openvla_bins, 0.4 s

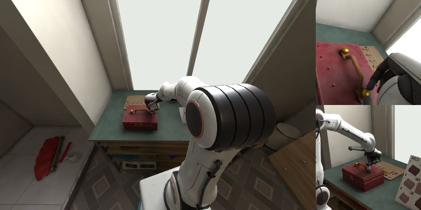R -52 45 818, -3 72 69, -61 -56 56, 6, tips 23 47 155, 25 84 157, 9 63 99, -14 59 88, -31 58 80. Base. Camera 709, 0 -74 -67

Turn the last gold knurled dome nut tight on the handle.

128 128 128 128 128 128 19 120 127 128 136 129 128 128 128 128 128 128 128 128 128 128 128 128 128
